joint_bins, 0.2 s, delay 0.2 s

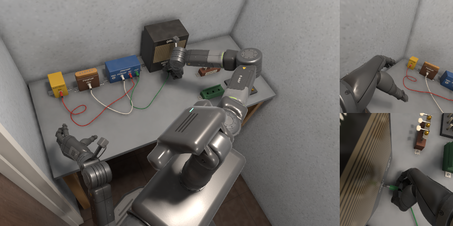R joints 95 83 -118 98 -115 62 -19, 416 -547 850, 57 17 -81, -48 -72 -49, 2, tips 17 34 107, 20 57 109, 7 45 62, -10 43 56, -22 42 51. L joints 5 6 -33 134 -15 -67 73, 423 14 977, 48 -63 -60, -87 -44 -23, 96, tips 15 12 123, 21 -106 124, 4 -106 125, -13 -107 122, -28 -104 102. Torso joints 310. Base. Camera 13 231 1854, 20 -50 -85, -79 -59 16

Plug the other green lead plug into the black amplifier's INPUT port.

127 126 129 125 130 126 130 1 128 130 127 128 127 127 128 128 128 128 128 128 128 128 128 128 128 128 128 128 128 128 255 128 128 128 128 128 128 128 128 128 128 128 128 128 128 128 128 128 128 128
